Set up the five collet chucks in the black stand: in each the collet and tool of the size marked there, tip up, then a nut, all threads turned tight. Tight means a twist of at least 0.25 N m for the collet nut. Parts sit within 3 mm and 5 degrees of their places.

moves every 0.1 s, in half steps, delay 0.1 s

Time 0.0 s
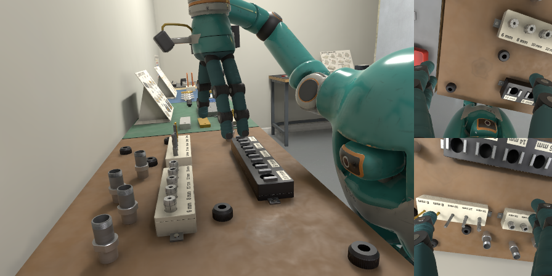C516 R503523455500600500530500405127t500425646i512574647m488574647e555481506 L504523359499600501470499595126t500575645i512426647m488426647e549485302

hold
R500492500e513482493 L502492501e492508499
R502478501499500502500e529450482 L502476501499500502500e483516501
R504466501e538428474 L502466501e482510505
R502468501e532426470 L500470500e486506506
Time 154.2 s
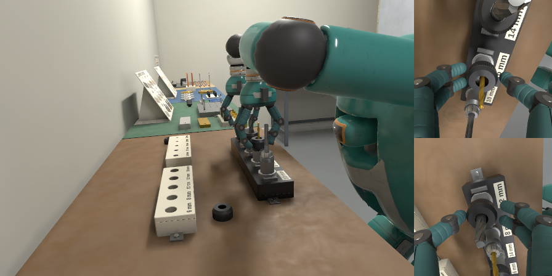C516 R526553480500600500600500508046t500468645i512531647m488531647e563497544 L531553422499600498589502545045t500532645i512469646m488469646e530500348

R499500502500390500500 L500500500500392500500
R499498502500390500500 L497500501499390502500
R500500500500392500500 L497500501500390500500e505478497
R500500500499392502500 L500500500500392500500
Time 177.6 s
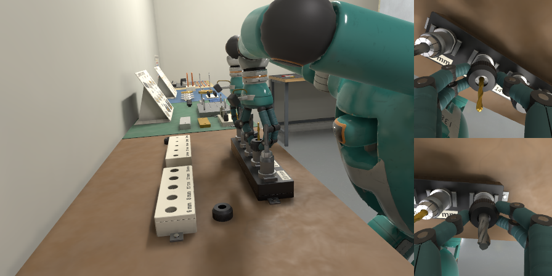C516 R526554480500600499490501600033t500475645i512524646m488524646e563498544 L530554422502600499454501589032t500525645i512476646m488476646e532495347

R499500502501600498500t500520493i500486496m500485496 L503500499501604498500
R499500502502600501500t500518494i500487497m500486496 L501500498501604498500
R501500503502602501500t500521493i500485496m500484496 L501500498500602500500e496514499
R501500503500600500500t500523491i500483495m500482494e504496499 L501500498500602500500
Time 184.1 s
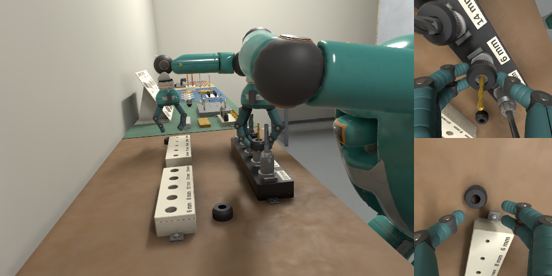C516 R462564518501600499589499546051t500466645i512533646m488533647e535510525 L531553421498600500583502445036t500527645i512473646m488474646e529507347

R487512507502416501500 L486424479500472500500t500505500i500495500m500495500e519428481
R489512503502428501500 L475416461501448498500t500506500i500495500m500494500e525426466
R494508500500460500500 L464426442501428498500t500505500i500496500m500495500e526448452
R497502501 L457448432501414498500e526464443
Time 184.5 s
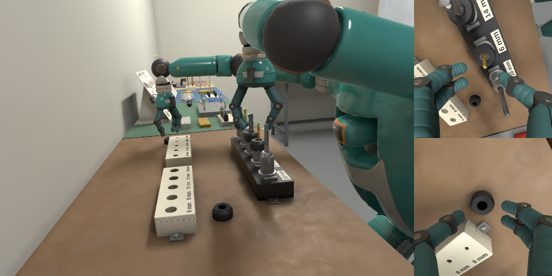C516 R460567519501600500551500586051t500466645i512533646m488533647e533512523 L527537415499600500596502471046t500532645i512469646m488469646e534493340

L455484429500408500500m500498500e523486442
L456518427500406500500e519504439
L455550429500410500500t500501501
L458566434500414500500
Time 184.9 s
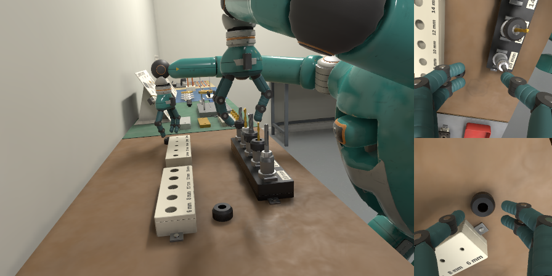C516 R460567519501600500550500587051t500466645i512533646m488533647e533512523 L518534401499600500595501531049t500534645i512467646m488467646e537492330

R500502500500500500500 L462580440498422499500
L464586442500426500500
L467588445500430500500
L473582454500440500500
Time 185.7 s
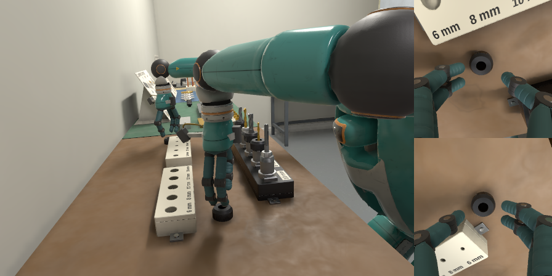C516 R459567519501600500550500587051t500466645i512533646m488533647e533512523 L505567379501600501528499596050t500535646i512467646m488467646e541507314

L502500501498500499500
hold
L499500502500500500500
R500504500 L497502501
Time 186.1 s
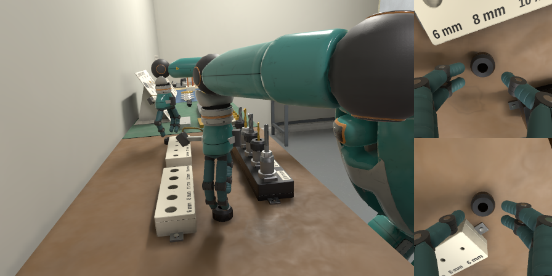C516 R459567519501600500550500587051t500466645i512533646m488533647e533512523 L505567379501600500528500596050t500535646i512467646m488467646e541507314

R498516499 L496514501
R498526499m500499500 L495526503t500498499
R498530499t500505500i500496500m500496500 L497530503t500494499i500503500m500503500
R498526499t500500501i500499500m500499500 L497526501t500499499i500500501m500500501
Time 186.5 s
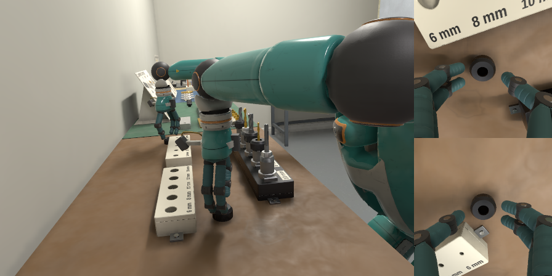C516 R459570519501600500550500587050t500466645i512533646m488533647e533514523 L504571380500600500528500596049t500533645i512467646m488467646e540509315

R500520500t500506499i500495499m500495499 L500520500t500501500i500501500m500501500
R502512501t500504500i500496500m500495500 L500512500t500496500i500505500m500505500
R500506500t500505500 Lt500496501i500505500m500505500
R500504500t500504501i500496501m500496501 L500502500i500505500m500505500
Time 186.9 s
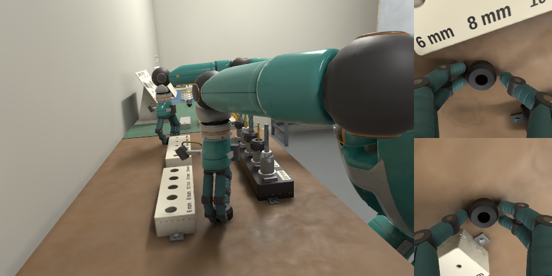C516 R459574519501600500550500587041t500471645i512529646m488528646e533515523 L504574380500600500528500596045t500532645i512469646m488469646e540511315

Rt500501500i500496500m500495500 L500502500t500496500i500505500m500505500
R500502500t500499500i500496500m500499500 Lt500495500i500505500m500505500
Rt500502499i500499500m500498499 L500502500t500499500i500505500m500499500
Rt500509498i500496499m500494498 Lt500496499i500502499m500503499
Rt500515496i500492498m500490497 Lt500490497i500506498m500508498
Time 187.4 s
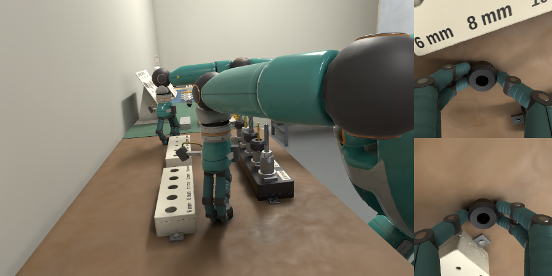C516 R459575519501600500550500587035t500473645i512525646m488526647e533516523 L504575380500600500528500596035t500527646i512475646m488473646e540511315

Rt500517495i500489497m500488497 Lt500487496i500509498m500511498
R500494500 L500496500t500489497i500507498m500509498
R500478500m500487497 L502478501500498500500i500508498
R505456497499494502500 L505456504500488500500
R517438485500476500500 L513434511500460500500
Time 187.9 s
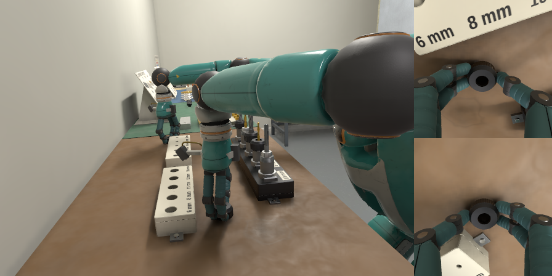C516 R459572519500600500549500587034t500475645i512525646m488526647e534513524 L504572380500600500526500597034t500526645i512476646m488474647e540509315

R534432471500456500500 L522424517499434502500t500488497m500510498
R552440456500434500500 L527426519499420502500t500486496i500510497m500511497
R566454445500420500500 L529432522500414500500t500485495i500511497m500512497
R569462440499414497500 L530434524500412500500e507450517
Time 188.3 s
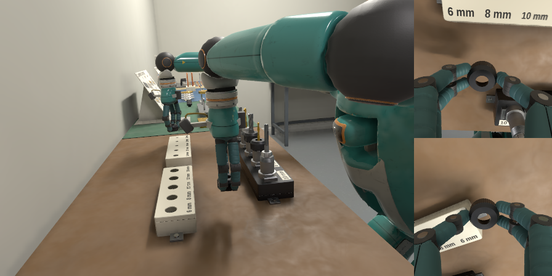C516 R466560513500600500520500598034t500475645i512525646m488525647e539508529 L508558383500600500484500599033t500526645i512476646m488474647e541502316

R569464440499410497500e532476525 L530438524498412499500e507450517
R570464438499410497500 L531440522500410500500e509450519
R567462440498412499500 L528440524500410500500
R569466440499412497500 L529446522500410500500
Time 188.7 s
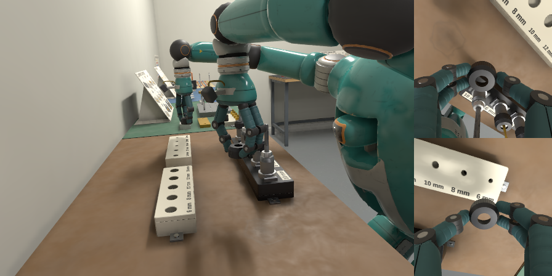C516 R483550498500600500447500585034t500475645i512525646m488525647e548503536 L516542389500600500420500560033t500525645i512476646m488474647e544489320

R569464440501410498500 L528450524500410500500
R568464438500410500500 L529460522500412500500
R568464438499412497500 L531468522500412500500
R569464440499414497500e500484494 L530476524500412500500e515460517
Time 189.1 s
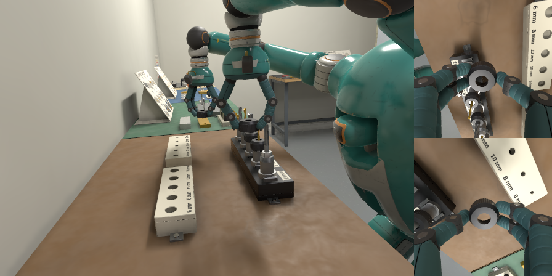C516 R497543486499600501408499539034t500475645i512525646m488525647e550501537 L521533393500600500400500505033t500525645i512476646m488474647e545482323

R567464440499412497500e497482491 L528484524500412500500e517458520
R567464441501412498500e490484486 L531492522500412500500
R567466440501412498500 L529500522500414500500
R567470440499412497500 L524508518500426500500
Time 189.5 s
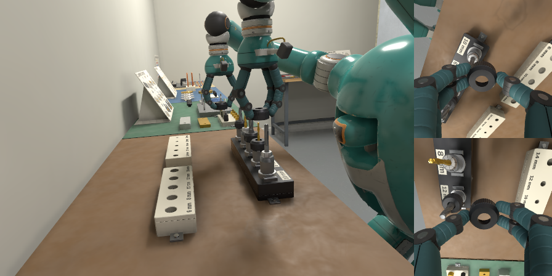C516 R514535472499600501406500465034t500475645i512525646m488525647e548497534 L529530399500600500424500435033t500525645i512476646m488474647e549473328

R564478445498420499500 L519512514500444500500
R549496459500440500500 L510508507500470500500
R529510474501462498500
R512510487499482497500e497498497 L498500499
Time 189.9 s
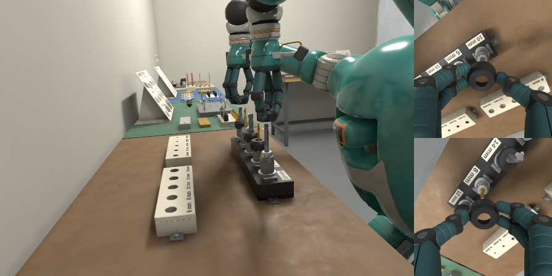C516 R527532461499600501437500422034t500475645i512525646m488525647e543496530 L532531402500600500450500413033t500525645i512476646m488474647e550471329

hold
hold
hold
R499508502 L500510500504500501500
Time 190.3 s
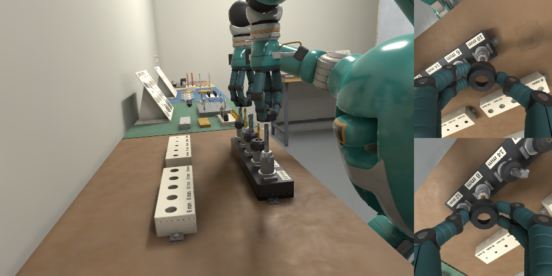C516 R527533460500600500441500419034t500475645i512525646m488525647e544496530 L532532402500600500450500413033t500525645i512476646m488474647e550470329

R499518502 L501522498506498502500
R500534500 L501538498
R500546500 L502550501
R500554500 L499556502
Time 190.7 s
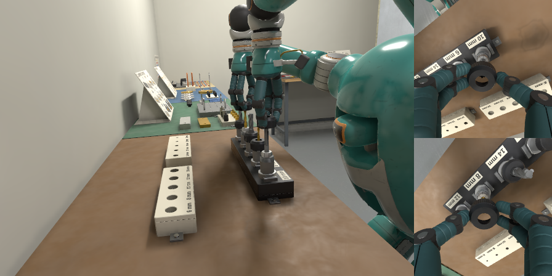C516 R527539460500600500441500419034t500475645i512525646m488525647e544499531 L532538402499600503451502413033t500525645i512476646m488474647e548474328

R500554500 L500554500
R500548500 L501548498
R500540500 L501538498
R500526500 L500526500
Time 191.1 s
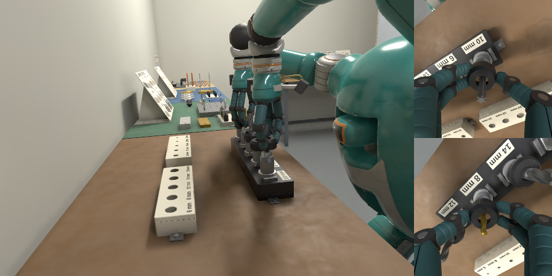C516 R527549460500600500441500419034t500475645i512525646m488525647e544502532 L532548402499600502451502413033t500525645i512476646m488474647e546477328

R500516500 L500516500
L500508500
hold
hold
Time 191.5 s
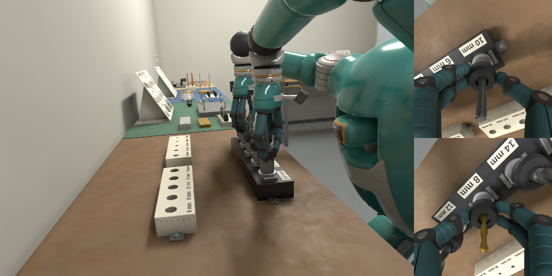C516 R527552461499600500441500420034t500474645i512524646m488525647e544504533 L532552402499600503451502413033t500525645i512476646m488474647e545479328

hold
hold
R500504500500546500500e503490499 L500502500501546498500e496508499
R501504498500592500500 L500502500501592498500
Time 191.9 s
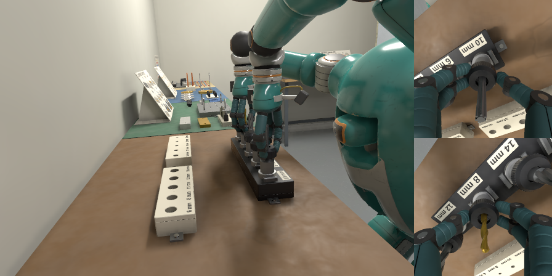C516 R527552461499600500437499422034t500474645i512524646m488525647e544504533 L532552402499600503447502415033t500525645i512476646m488474647e545479328

R501504498501608498500 L500502500501608498500
R501504498501610498500e501490498 L500502500500608500500
R500504500500610500500 L499502502500608500500
R500504500500610500500 L499502502501608498500e489520503
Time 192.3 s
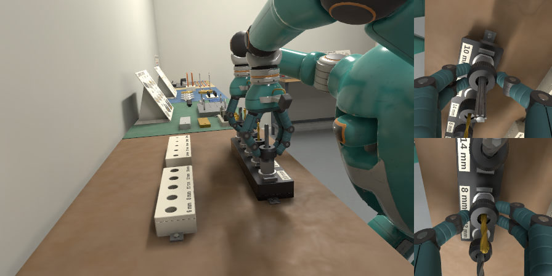C516 R527552460499600500400499502034t500474645i512524646m488525647e544501532 L531552402501600502401502489033t500525645i512476646m488474647e542486327

R500504500501610498500 L499502502501608498500
R500504500501612498500 L499502502501610498500
R500504500500612500500e503488497 L499502502501610498500
R500504500500610500500 L501502503501608498500
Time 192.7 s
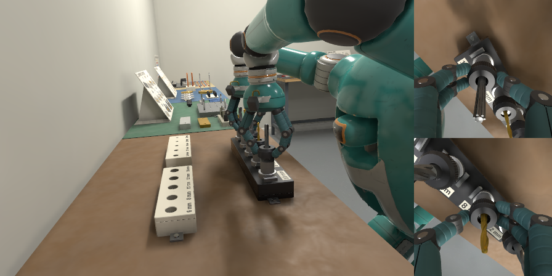C516 R527553460500600501434499575034t500474645i512524646m488525647e545499532 L531552402504600501425502566033t500525645i512476646m488474647e539491328

R500504500500610500500 L501502503500608500500m500513496
R500504500501610498500e503490499 L502502501501608498500e491516508
R500504500501610498500 L502502501501606498500
R500504500500610500500 L502502501503606499500
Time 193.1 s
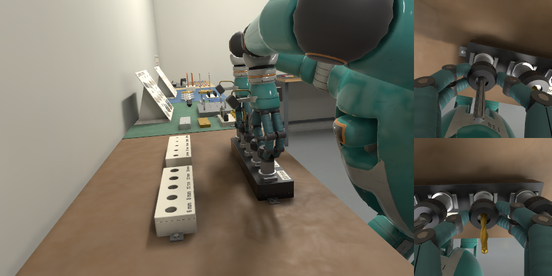C516 R527553460501600501511499599034t500474645i512524646m488525647e545497532 L531552402503600498496502600033t500525645i512476646m488474646e537495329

R500502500500610500500 L502500501503608499500
R500502500500610500500e504490499 L502502501500608500500e492516506
R500504500500612500500 L502502501500608500500
R500504500500610500500 L502500501501608498500
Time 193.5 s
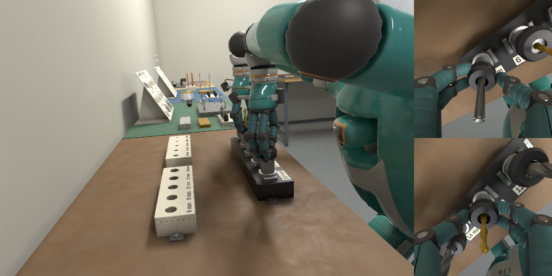C516 R527553460501600500574500567034t500474645i512524646m488525647e546496532 L532552403501600497563502578033t500525645i512476646m488474646e535498330

R500502500500610500500e506488500 L502502501501608498500
R500502500500610500500 L503502499500606500500e496516499
R502502501500610500500 L503500499502606501500
R500502500500610500500 L503502499501608498500
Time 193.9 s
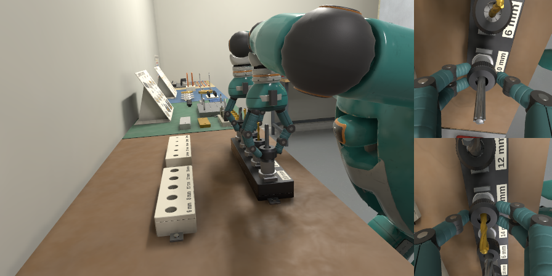C516 R527553460500600500600500491034t500474645i512524646m488525647e547494532 L532552402498600497600502507033t500525645i512476646m488474646e534503330

R500502500500610500500 L501502498501608498500e499514497
R500502500500610500500 L501500498501606498500
R502502501500610500500 L501500498501606498500
R500502500500602500500t500511497i500492498m500491498e504490499 L501502498501600498500t500489497i500508498m500510497
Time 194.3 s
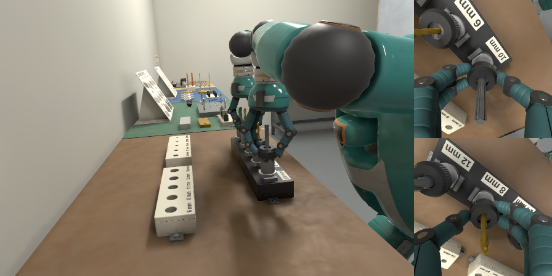C516 R527553460500600500560500420034t500474645i512524646m488525647e548492532 L532553402497600499574502432033t500525645i512476646m488474646e534506329

R500502500500568500500t500504499i500497499m500497499 L500502500500566500500t500496499i500503499m500503499
R500502500500530500500t500499500i500501500m500501500 L500502500500528500500t500501500i500499500m500499500
Rt500498500i500502500m500502500 Lt500502500i500498500m500498500
Rt500497500i500503500m500503500 Lt500503500i500497500m500497500
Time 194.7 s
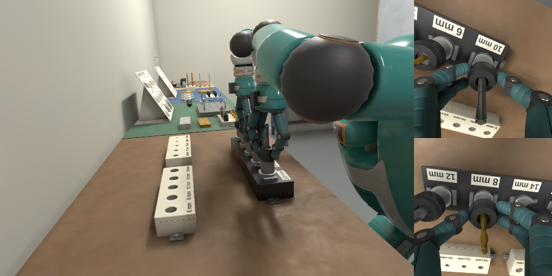C516 R527553460499600499523500403037t500473645i512526646m488526647e549491532 L532553402497600501540502408036t500527645i512475646m488473646e533509328

Rt500496500i500504500m500504500 Lt500504500i500496500m500496500
Rt500497500 Lm500497500
R500500500500494500500 L500500500500492500500i500497500
R500500500500454500500t500499500i500502500 L500500500500454500500t500501500
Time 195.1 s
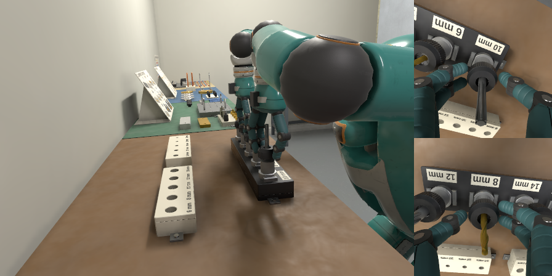C516 R527553461500600499523500403044t500469645i512529646m488530647e548491532 L532553402497600501541502409044t500531645i512471646m488470646e533510328

R500500500500412500500 L499500502500414500500
R501500498500394500500e496504499 L499498502499394502500e501476503
R501500498500392500500 L499500502499390502500
R501498498500392500500 L497500501500390500500
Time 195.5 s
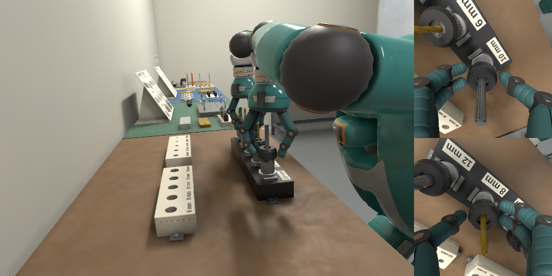C516 R527553460500600499577500437046t500468645i512531646m488531647e548492532 L532553402497600499588502452045t500531645i512470646m488469646e534507329

R500500500501390498500 L497500501500392500500e503480503
R500502500500390500500 L498500499499392502500
R500500500498392499500e498504499 L498500499499390502500
R500500500500390500500 L498500499500390500500
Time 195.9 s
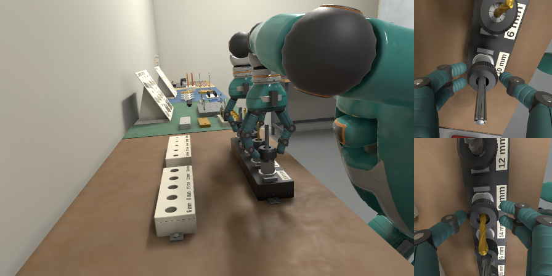C516 R527553460501600500599499515046t500468645i512531646m488531647e547495532 L532553402499600497595502533045t500531645i512470646m488469646e534502330

R500500500500390500500 L498500499500392500500e505476497
R502500501500392500500 L498500499500392500500
R500500500500392500500e496506499 L500498500499390502500
R500500500500392500500 L500500500499392502500
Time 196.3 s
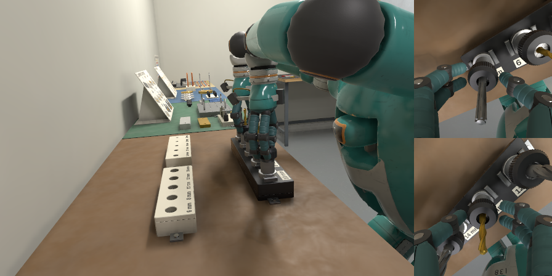C516 R527553460501600500547499588046t500468645i512531646m488531647e546496532 L532553402502600498529502596045t500531645i512470646m488469646e536497329

R500500500498390499500 L499500497499392502500
R502500501498390499500e498504499 L499500497500390500500e512480495
R502500501500392500500 L500500500500390500500
R501500498500392500500 L500500500499392502500
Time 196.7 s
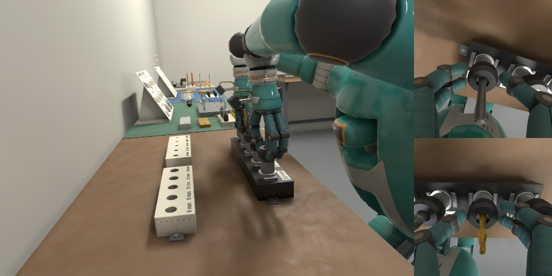C516 R527553460501600501466500594046t500468645i512531646m488531647e545498532 L531553402503600500449502586045t500531645i512470646m488469646e538493328

R500500500500390500500 L501502498500390500500e512476495
R499500502500390500500 L501500498500392500500
R500500500498390499500 L501498498499392502500
R500500500498392499500e499508502 L500500500499392502500
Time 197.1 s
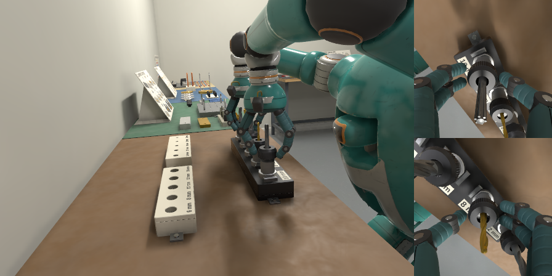C516 R527553460500600501412500547046t500468645i512531646m488531647e544500532 L532553402502600502405501530045t500531645i512470646m488469646e540489327

R499500502500392500500 L500500500500390500500
R500500500500392500500e499504502 L501500498500390500500
R500500500500390500500t500504500i500496500m500496500 L500500500500390500500t500496500i500504500m500504500
R500500500500392500500t500505500m500495500 L502500501500392500500t500495500m500505500e514470509
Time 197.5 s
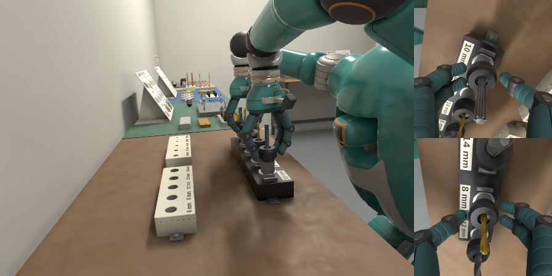C516 R527553460500600501410500457044t500469645i512530646m488530647e544502532 L531553402500600503420502441044t500531645i512470646m488470646e543483327

R500500500500398500500i500496500m500495500 L502500501500400500500i500505500
R499500502500436500500t500505500i500496500m500495500 L500500500500436500500t500495500i500504500m500505500
R500500500500478500500t500499500i500496500m500499500 L500500500500478500500t500501500i500504500m500505500
Rt500501500i500499500m500499500 Lt500499500i500501500m500501500
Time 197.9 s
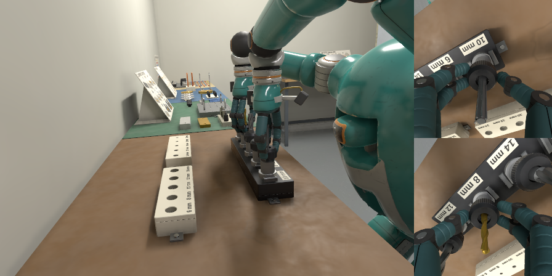C516 R527553461499600500441500419037t500473646i512527646m488526647e544504532 L532553402499600503457502410036t500527646i512474647m488474647e545479328

Rt500507498i500496499m500495498 Lt500494498i500504499m500504499
R500500500500508500500t500513496i500492498m500490497 L498500499500508500500t500487496i500508498m500508498
R500500500500546500500t500516495i500489497m500488496e504490501 L498500499500546500500t500484495i500511497m500511497
R500500500500588500500m500488497 L500500500500588500500
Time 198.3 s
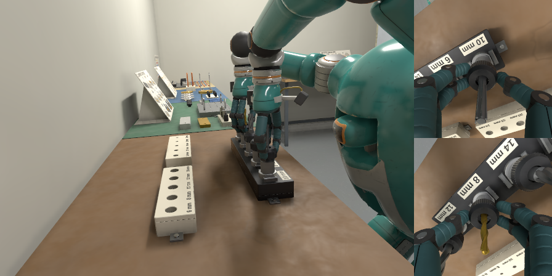C516 R527553461500600500430500429035t500474645i512525646m488525646e544503532 L532553402499600503444502417033t500525645i512475646m488475647e544480328

R500500500500606500500i500489497m500488497 L500500500501606498500i500512497m500512497
R501500498500610500500e503488499 L499500502501608498500
R501500498500610500500 L499500502500610500500
R500500500500608500500 L500500500500610500500e490518505
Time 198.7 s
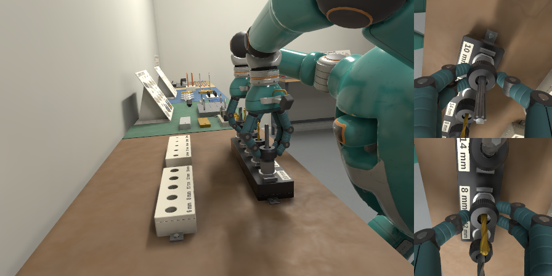C516 R527553460500600501400500492034t500474645i512525646m488525646e544502532 L531553402501600503404502474033t500525645i512475646m488476647e542485327

R500500500500610500500 L500500500500608500500
R500500500500608500500e503488497 L500500500500608500500
R500500500500608500500 L500500500501608498500
R500500500500608500500 L502500501501608498500
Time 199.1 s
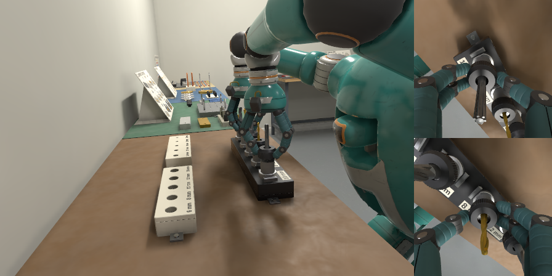C516 R527553460500600501427500568034t500474645i512525646m488525646e545500532 L532553402502600501416502554033t500525645i512476646m488476647e539490328

R500500500500608500500 L502500501500608500500e490520505
R500500500500608500500 L500500500500608500500
R500500500500610500500e506488502 L500500500501610498500
R500500500501610498500 L502500501501610498500
